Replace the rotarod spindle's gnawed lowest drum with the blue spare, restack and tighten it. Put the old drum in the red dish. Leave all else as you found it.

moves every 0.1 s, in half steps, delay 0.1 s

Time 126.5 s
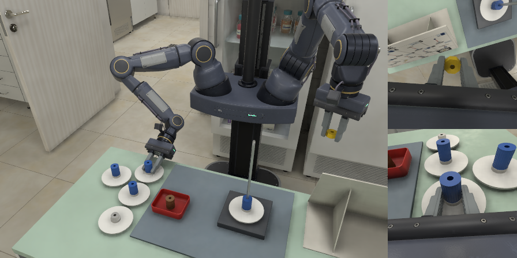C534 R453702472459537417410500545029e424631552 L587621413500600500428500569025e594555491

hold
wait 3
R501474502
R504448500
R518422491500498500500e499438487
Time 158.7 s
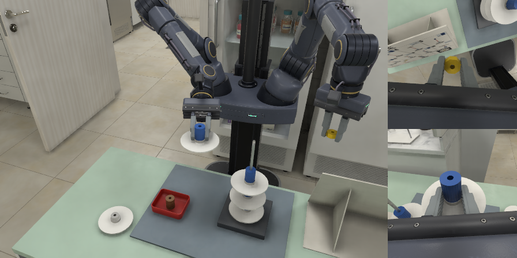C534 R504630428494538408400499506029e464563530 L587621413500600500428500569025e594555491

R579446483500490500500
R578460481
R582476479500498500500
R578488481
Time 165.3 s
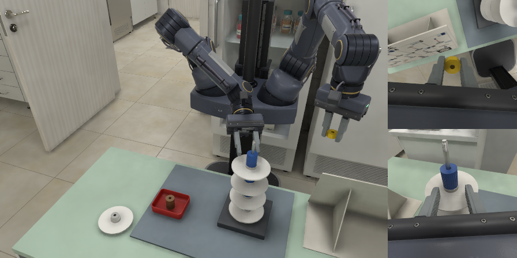C534 R536646429501537407400500499043e480575508 L587621413500600500428500569025e594555491

R405526526500510500500
R398536513500510500500
R398538509500508500500e451516519
R398542503498510501500
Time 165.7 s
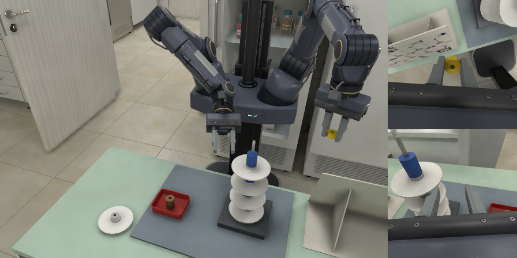C534 R518651435495537407400500506043e470575513 L587621413500600500428500569025e594555491

R402544495498514501500
R406546489500514500500
R405548487500512500500
R405548487500510500500
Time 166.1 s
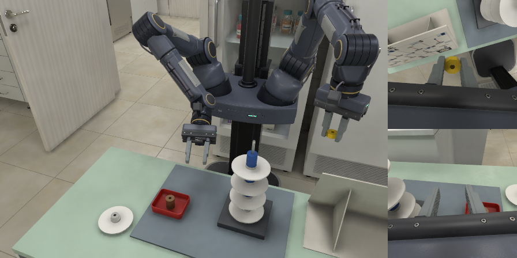C534 R496661434486537408401500515043e460581516 L587621413500600500428500569025e594555491

R405550487500510500500
R407548486500510500500
R405548487500510500500e471540507
R405548487500510500500
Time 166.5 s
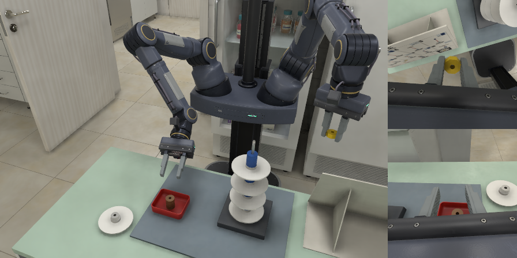C534 R476672431480537409402500522043e451590518 L587621413500600500428500569025e594555491

R407548486500510500500
R405548487500510500500
R405548487500512500500
R410544488500512500500
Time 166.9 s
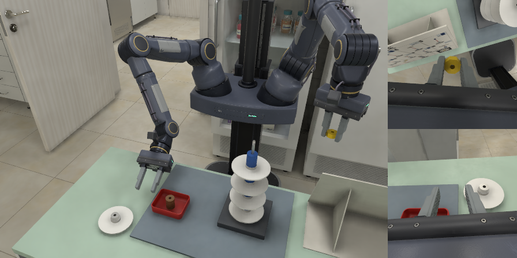C534 R455683427473537411404500529043e445599520 L587621413500600500428500569025e594555491

R418542488500510500500e489544498
R438534489500506500500
R460526490
R481512495500502500500
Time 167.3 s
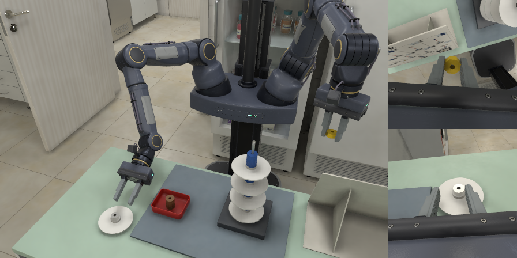C534 R437693424467537413407501536043e442608520 L587621413500600500428500569025e594555491

R496502500
hold
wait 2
R502498499
R504496499
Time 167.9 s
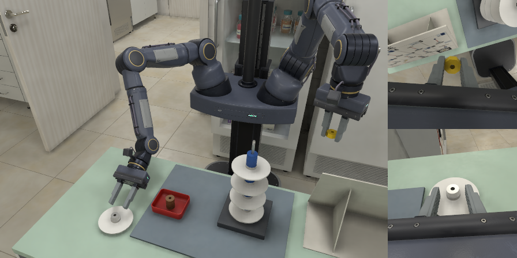C534 R435695423466538414407501537043e441611520 L587621413500600500428500569025e594555491

hold
hold
hold
R494514483
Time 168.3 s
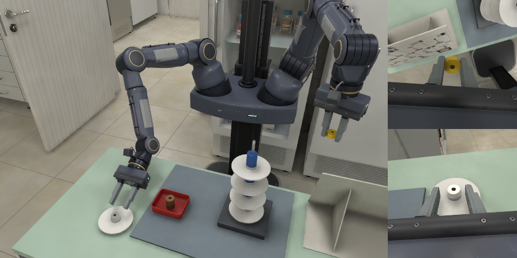C534 R435694422466538414407500537043e441610520 L587621413500600500428500569025e594555491

R485530467501500502500
R487534466
R491528478
R496516491
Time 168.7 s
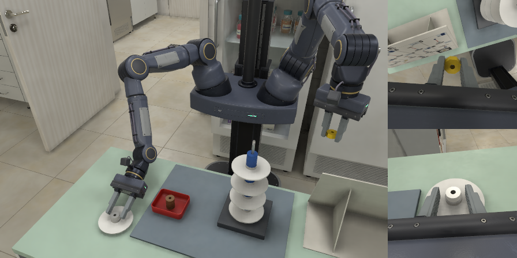C534 R433700416466538414407500537043e443617517 L587621413500600500428500569025e594555491

R499506498
hold
hold
R501498502498500501460
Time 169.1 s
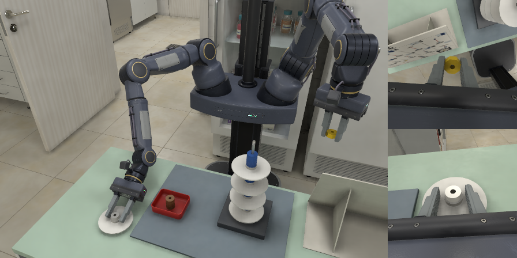C534 R432702415466538414407500537043e444620516 L587621413500600500428500569025e594555491

R501498502498500501460
R501498502500500500460
hold
R501498502500500500464
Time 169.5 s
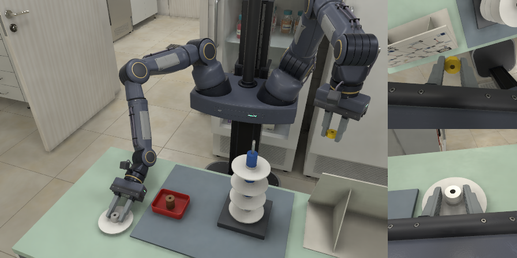C534 R432702415466537414407500537030e444620516 L587621413500600500428500569025e594555491

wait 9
R499500503
hold
hold
hold
R503474503
R507446502
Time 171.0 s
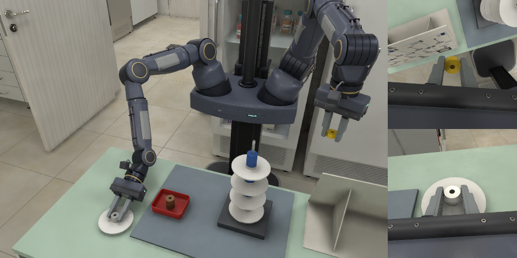C534 R432702415466537414407500537029e443620516 L587621413500600500428500569025e594555491

R522418500500498500500e507430502
R541406501500494500500e516412502
R563410502500490500500
R579418500500488500500
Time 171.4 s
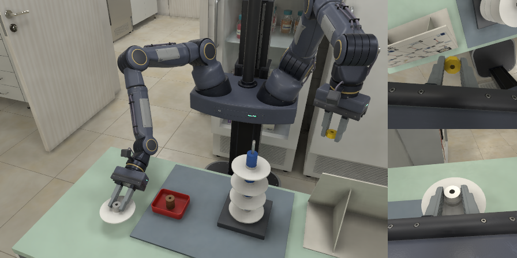C534 R437687416467537413406500535029e445606517 L587621413500600500428500569025e594555491

R586424501500488500500
R588422501500488500500
R586424501500488500500
R589424502500488500500
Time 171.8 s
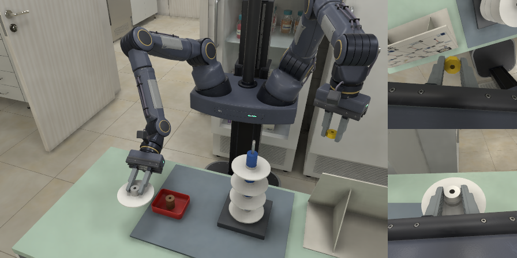C534 R454671416475538411404500527029e450591518 L587621413500600500428500569025e594555491

R589424502498488501500e542438503
R586424501498488501500
R584424502500488500500
R587424503500488500500
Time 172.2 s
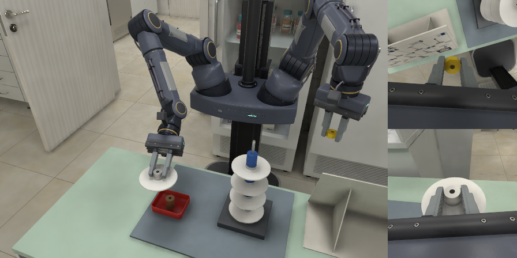C534 R473655416483537409402500518029e458577520 L587621413500600500428500569025e594555491

R587426503500488500500
R587424503500488500500
R585424504500488500500
R587424503500488500500
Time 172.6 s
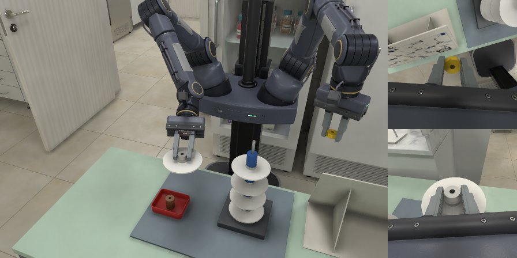C534 R491639417491538408400500509029e467566523 L587621413500600500428500569025e594555491

R585428504500488500500
R589430502499488498500
R585442504499490498500e553472510
R585456504500494500500e555480503
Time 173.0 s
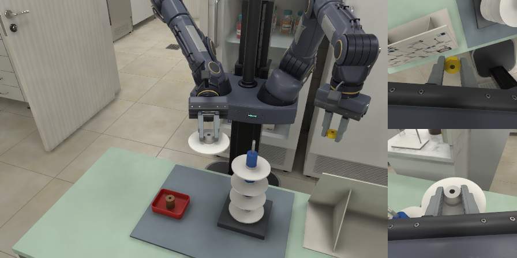C534 R510623417500538407400500500029e477557528 L587621413500600500428500569025e594555491

R588472505e551490489
R588488505e550498481
R579494504
R563502504
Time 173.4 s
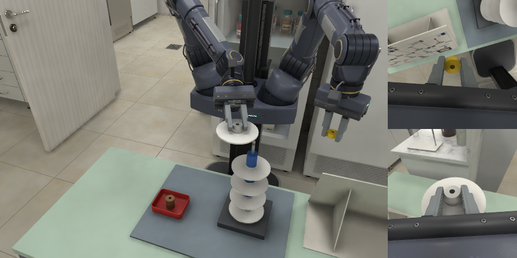C534 R529617418502538408400500498029e489554527 L587621413500600500428500569025e594555491

R540512504
R519520504
R505514502
R501504502
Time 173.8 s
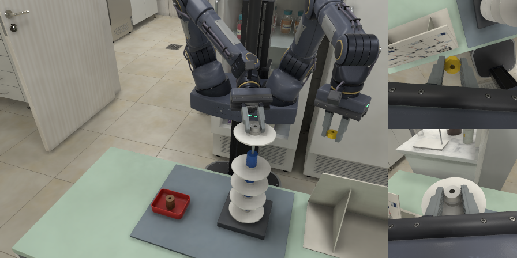C534 R539620418502538408400500498029e494556523 L587621413500600500428500569025e594555491

hold
hold
R499500503
R499504503
R499508503498500501500
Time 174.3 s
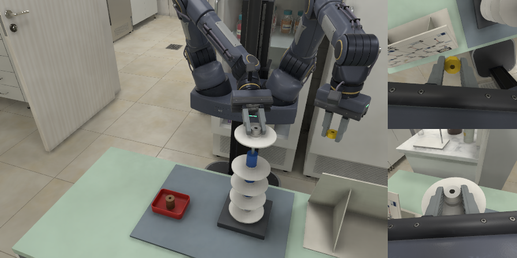C534 R539621418502538408400500498029e494556522 L587621413500600500428500569025e594555491

R499508503
R500510504
R500510504
R499510503
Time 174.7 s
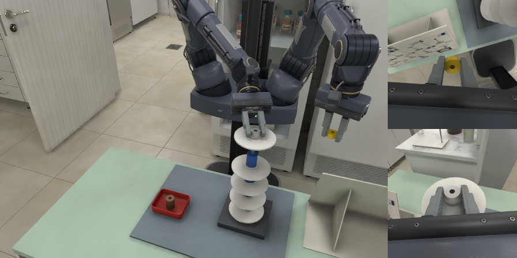C534 R539623418502537407400500498029e494557521 L587621413500600500428500569025e594555491

R499510503
R499508503
R499508503
R499508503
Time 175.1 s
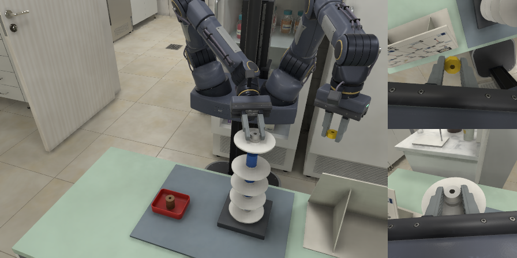C534 R539625418502537407400500498029e494558520 L587621413500600500428500569025e594555491

R500508504
R500508504
R500510504
R501510502
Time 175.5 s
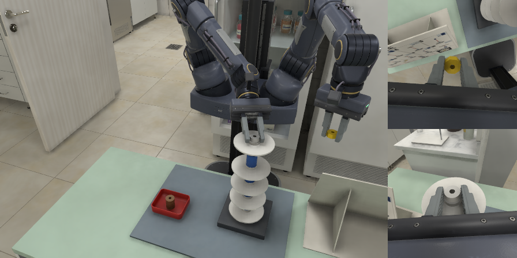C534 R539628418502537407400500498029e494559519 L587621413500600500428500569025e594555491

R501510502
R499508503
R500508504
R499508503
